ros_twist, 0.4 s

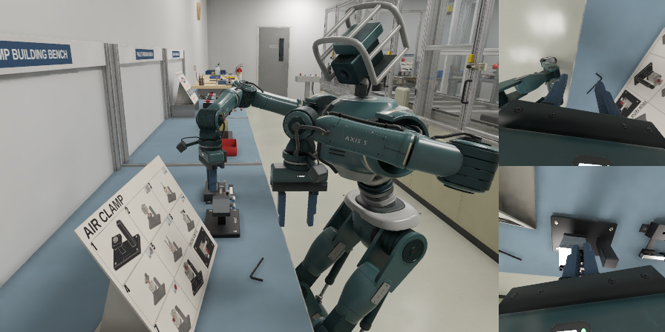R 502 -14 129, -1 1 -100, 14 -99 -1, 8. L 382 359 180, 1 0 -100, 98 -21 1, 50. Base. Camera 662 1001 517, -25 -92 -30, -97 26 0

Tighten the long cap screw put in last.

right_twist: {linear: {x: -0.006, y: -0.014, z: 0.000}, angular: {x: -0.03, y: 0.00, z: -1.89}}
right_gripper: {position: 0.000}
left_twist: {linear: {x: 0.000, y: 0.000, z: 0.000}, angular: {x: 0.00, y: 0.00, z: 0.00}}
left_gripper: {position: 0.050}
cmd_vel: {linear: {x: 0.000, y: 0.000}, angular: {z: 0.000}}
